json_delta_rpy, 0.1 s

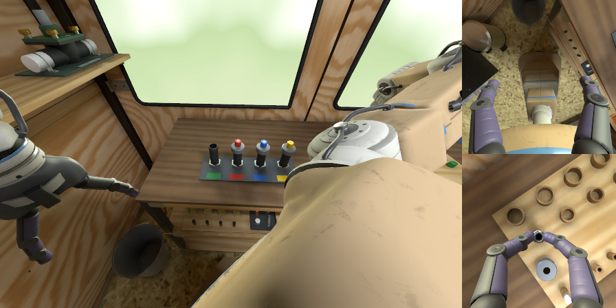R -39 -874 114, -2 -47 -88, -100 4 1, 11, tips 0 -14 146, 0 13 146. L 347 -2 253, 0 0 -100, 0 -100 0, 126, tips 0 75 146, 0 -74 147. Base. Head -52 45. Camera 75 -69 542, 43 -55 -71, -79 -62 0

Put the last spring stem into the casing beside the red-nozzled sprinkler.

{"right": {"position": {"x": -0.6, "y": 0.2, "z": 14.0}, "grip": 0.00}}
